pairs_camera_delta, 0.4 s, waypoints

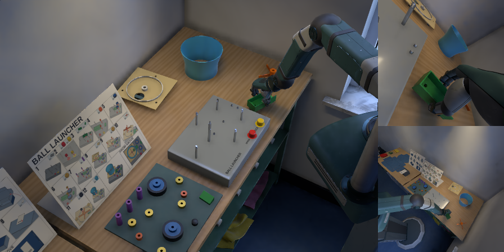R 297 -110 1947, 15 58 80, -58 -61 55, 44, tips 15 16 124, 24 75 125, 7 75 125. Base. Camera 2249, 0 -68 -74

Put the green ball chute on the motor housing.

position x=-52 y=-32 z=-67 rotation rx=+0.2 ry=-3.6 rz=-3.8 grip=-15 thumb thumb_x=+1 thumb_y=+13 thumb_z=-2 index index_x=+0 index_y=-7 index_z=-1 middle middle_x=+0 middle_y=-7 middle_z=-1
